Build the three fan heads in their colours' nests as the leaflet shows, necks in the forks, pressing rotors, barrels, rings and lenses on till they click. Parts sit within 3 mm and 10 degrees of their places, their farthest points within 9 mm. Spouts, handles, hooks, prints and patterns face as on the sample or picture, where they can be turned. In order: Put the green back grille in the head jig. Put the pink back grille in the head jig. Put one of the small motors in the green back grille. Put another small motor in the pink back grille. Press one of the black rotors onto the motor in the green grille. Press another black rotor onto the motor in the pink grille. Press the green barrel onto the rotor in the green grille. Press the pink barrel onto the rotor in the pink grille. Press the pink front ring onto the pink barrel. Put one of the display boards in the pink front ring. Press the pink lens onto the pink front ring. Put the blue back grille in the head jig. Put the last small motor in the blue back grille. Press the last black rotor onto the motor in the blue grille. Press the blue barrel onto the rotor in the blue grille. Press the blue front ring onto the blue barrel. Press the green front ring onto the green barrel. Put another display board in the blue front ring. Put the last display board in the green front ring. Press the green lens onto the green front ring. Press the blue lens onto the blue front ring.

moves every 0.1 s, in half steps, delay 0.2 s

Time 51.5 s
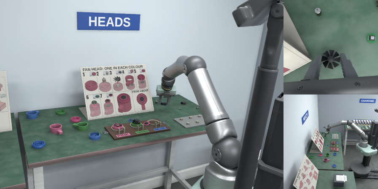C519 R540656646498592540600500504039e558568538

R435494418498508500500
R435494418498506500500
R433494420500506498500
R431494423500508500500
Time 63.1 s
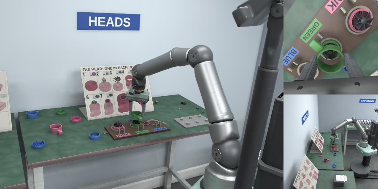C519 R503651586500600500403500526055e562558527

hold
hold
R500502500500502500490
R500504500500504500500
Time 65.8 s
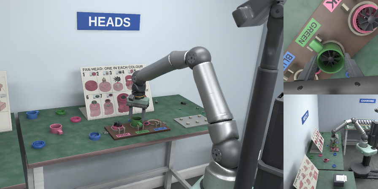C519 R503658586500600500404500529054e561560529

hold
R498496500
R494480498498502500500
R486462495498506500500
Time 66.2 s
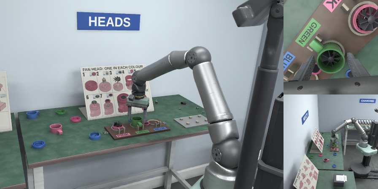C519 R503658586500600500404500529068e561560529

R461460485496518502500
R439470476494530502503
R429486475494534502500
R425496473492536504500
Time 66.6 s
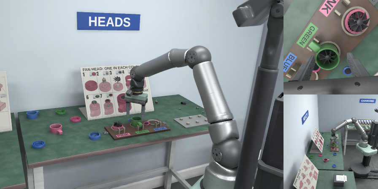C519 R499651585499600498407500536068e560559528

R425500475492536504500
R427502475494536504500
R427502473494534506500
R425502473494534506500
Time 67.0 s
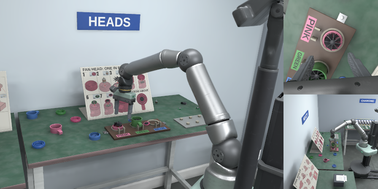C519 R482650579496600493420500559071e552563528

R423502473494536506500
R423502475496536506500
R421500477496534508500
R417500477496534508500
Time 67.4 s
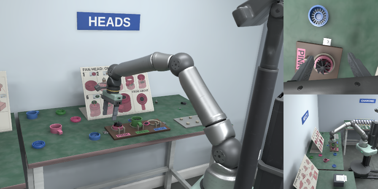C519 R466650573489599491439500579071e543568527

R417502479496536508500
R413502481498536508500
R407500486498534508500
R401502488498534508500
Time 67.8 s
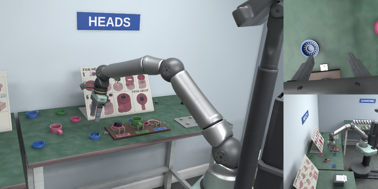C519 R448650568482598492462500593071e534573526

R398504492498534508500
R400504494500532508500
R414510497500528506500
R432516499500522506500
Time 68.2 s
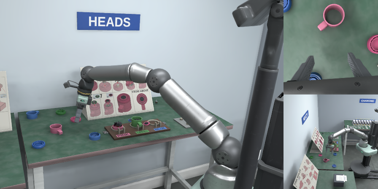C519 R426650565475597497488500599071e520586523

R458520500500512504500
R480516501500506504500
R494508502
hold
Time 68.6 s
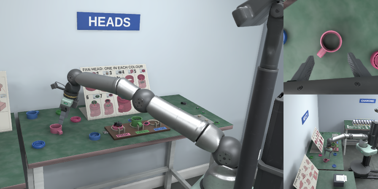C519 R411654564471596501505500600071e508608522

hold
hold
R488504502500502504500
R474506503502506510500
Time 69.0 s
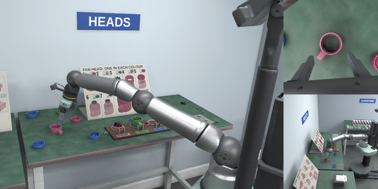C519 R411655564470595501505500600071e508608522

R466514503502508512500
R466514503501510514500
R474524503500506510500
R490524500
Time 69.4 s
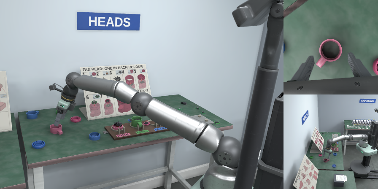C519 R406656565465594503509500600071e507611521

R496524500
R500522500
R500518500
R500514500
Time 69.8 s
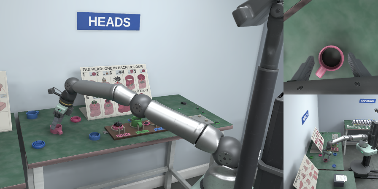C519 R403662565461592505512500599071e507612521

hold
hold
hold
R500500500500502500479
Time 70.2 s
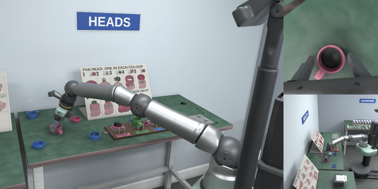C519 R403664565461592505512500599071e507612521

hold
R500500500
hold
R504490500
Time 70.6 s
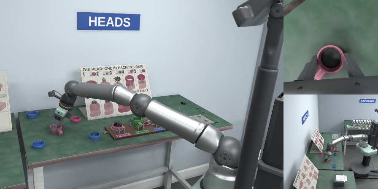C519 R403664565461592505513500599055e507611521

R510470502500500500494
R526458505500502500500
R550460508500506500500
R570464509500508500500
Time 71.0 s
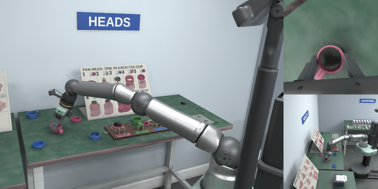C519 R404661565461592505513500599055e508608521

R586474511500510500500
R598484510500510500500
R605488512500512500500
R605490512498512498500
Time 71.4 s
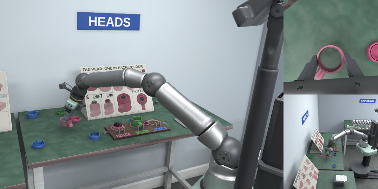C519 R418654567461592508518500598055e520585521

R605492512498512498500
R605490512500512498500
R603490512500512498500
R601490512500510498500
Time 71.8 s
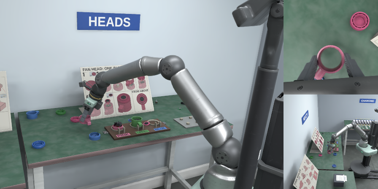C519 R441651570461591511527500596055e536567518

R601490514500510498500
R599492512498512500500
R584500511498510500500
R566510507500508498500
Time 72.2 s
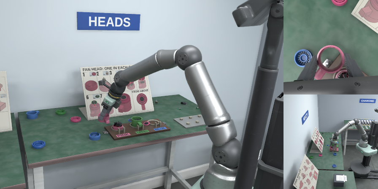C519 R464649573463592514535500594055e550556514

R540516504
R518516503500502500500
R506510502
hold
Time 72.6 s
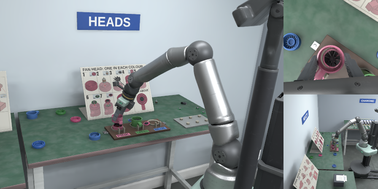C519 R479651575464592516541500591055e558552512

hold
R498500500
hold
hold
R498506500500502500490
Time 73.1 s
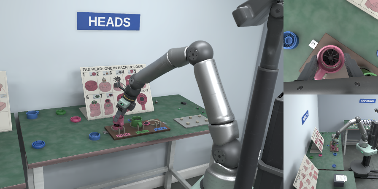C519 R479652575464592516541500591055e558552512

R498512500500504498500
R498516500
R500516500
R500518500
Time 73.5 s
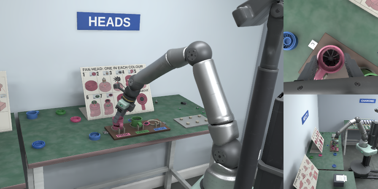C519 R479654575465592517543500590054e557553512

R500518500
R500518500
R500516500
R500522498
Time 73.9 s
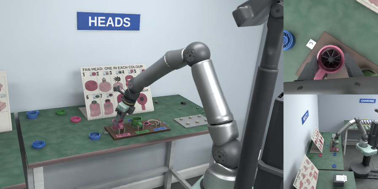C519 R479657575465592517543500590054e556554514

R500528498
R500534498
R500540498
hold
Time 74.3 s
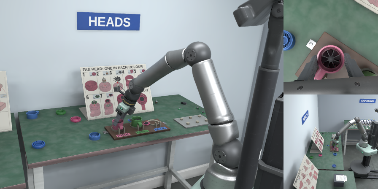C519 R479657575463591518543499590054e556554514

hold
R500520500
R500504500498500496514
R500500500498500496500
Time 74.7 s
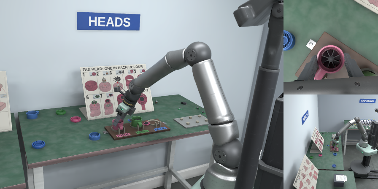C519 R479657575463591518543500590054e556554514

hold
hold
R500496500
R492480502500502500500
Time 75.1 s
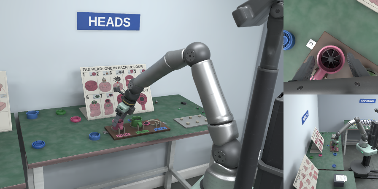C519 R479658575464592517543500590068e556554514

R480462507500506498500
R450462514498514496500
R419476523498524496500
R403492530498530496500
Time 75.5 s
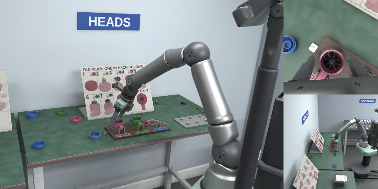C519 R476652576466592518546500589068e555553513

R401500530498530496500
R399506530498530496500
R399508530498530496500
R405508530496528496500
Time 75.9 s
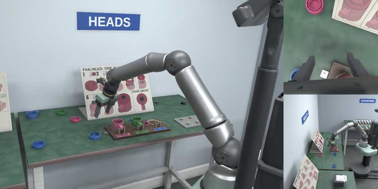C519 R452650583475594523566500575068e533567515

R411508527496526498500
R425510523498522500500
R441512516500516500500
R455512516500514500500
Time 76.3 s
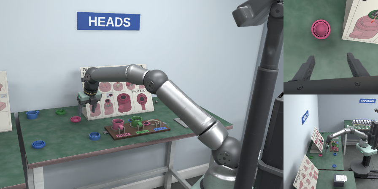C519 R433653588482595524580500560068e516590521

R470518509500510500500
R484518505
R494506502
R498504502
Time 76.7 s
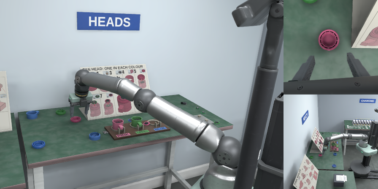C519 R426656590485596525584499554068e510609526

hold
hold
R489502514506500506500
R479508529512500510500
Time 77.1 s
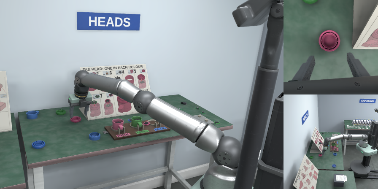C519 R426657590484596525584500554068e510609526

R475516539516500511500
R473522539518500511500
R481528527514500507500
R490530510506500504500
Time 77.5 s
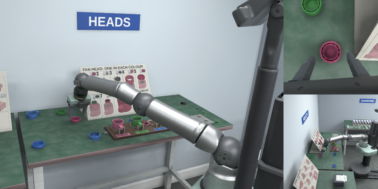C519 R422659597478591534584500554068e509612527

R498524504
R500520502
hold
hold
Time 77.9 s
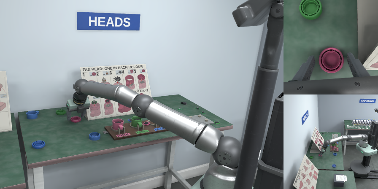C519 R420665599476589538584500554068e509614526

R500500500
R500502500500500500481
hold
hold
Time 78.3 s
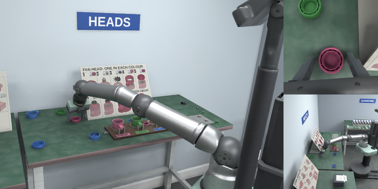C519 R420666599476589538584500554059e509613526

hold
R500488500
R502470500500500500495
R510450498
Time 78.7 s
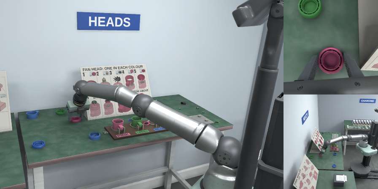C519 R420665599476589538584500554054e509613526

R522430491
R537428483500498500500
R553450478
R565470474500498500500
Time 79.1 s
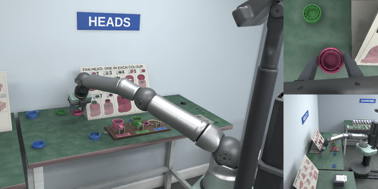C519 R424652598475589538584500555054e512598523

R577482467
R589492463498498498500
R593498462498496498500
R593498462500496498500
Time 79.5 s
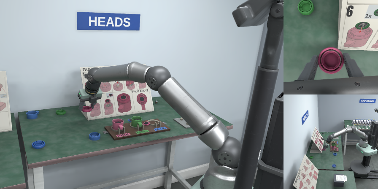C519 R438647592474589538583500556054e521579515

R591496463500496498500
R591498463
R589500465498498500500
R583500467
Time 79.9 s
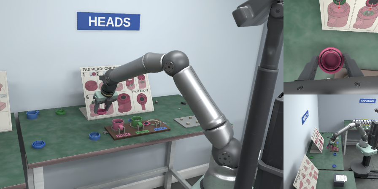C519 R461646583473589537581500558054e539559505

R571506471500498498500
R555514478500498498500
R532518487
R514518495
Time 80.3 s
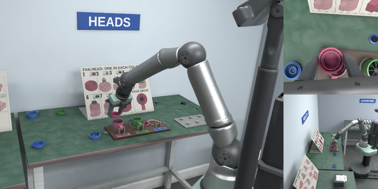C519 R475647577473589537580500560054e548552501

hold
hold
R500500500
hold
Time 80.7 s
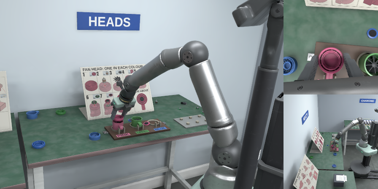C519 R478650576473589536580500560054e550551501

R500502500500500500490
R500506500
R500512500
R500514500
R500516500
R500516500
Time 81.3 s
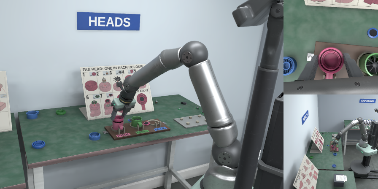C519 R478652576473589536580500560053e549552501

R500516500
R500524500
R502530500498498498500
R502532498
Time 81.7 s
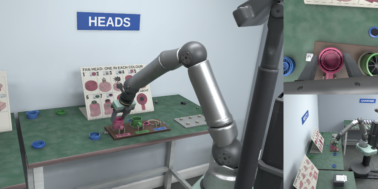C519 R478653576472589537580500560053e549552501

R500530500
hold
hold
R500516500
R500504500498500498514
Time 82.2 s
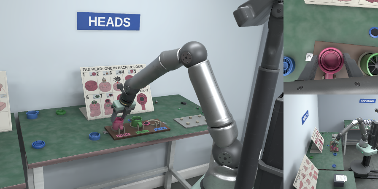C519 R479653576472589537580500560053e549552502

R500502500
hold
R500498500
R500494500
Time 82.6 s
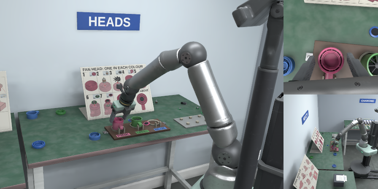C519 R478654576473589536580500560067e549552502

R502476502
R510458506498502498500
R537450523496508496500
R566454540494512496473
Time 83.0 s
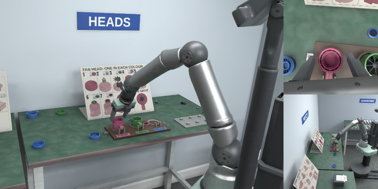C519 R480649576473590536580500560067e551551501

R586478551494514496500
R590500555492516494500
R592512557492516494500
R594514556492516496500
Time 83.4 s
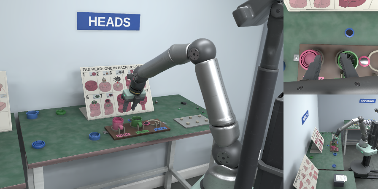C519 R494643585479592534585500553040e557549502

R594514556492516496500
R594514556492516494500e503508530
R594512556490518494500
R592512557490518496500
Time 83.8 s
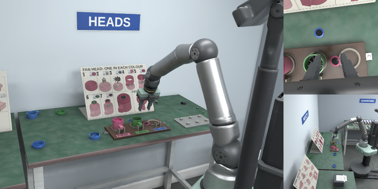C519 R515646598486594530591500542040e560549508

R592512557492516496500
R592512555492516496500
R592512555492516498500
R592514557492516498500
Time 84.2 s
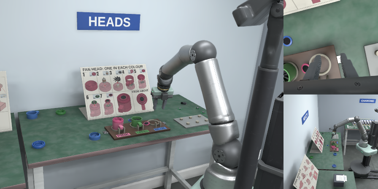C519 R535648610493597525595500530040e562552516

R592512555490516498500
R592512555490516498500
R592512557492516498500
R590512557492516498500
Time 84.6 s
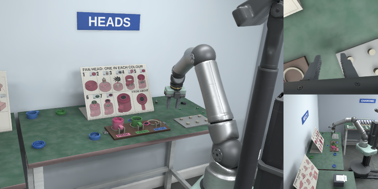C519 R558651624497598517599501516040e566559530

R592512555490516498500
R592512555490516498500
R590514555492516498500
R590514555492516500500
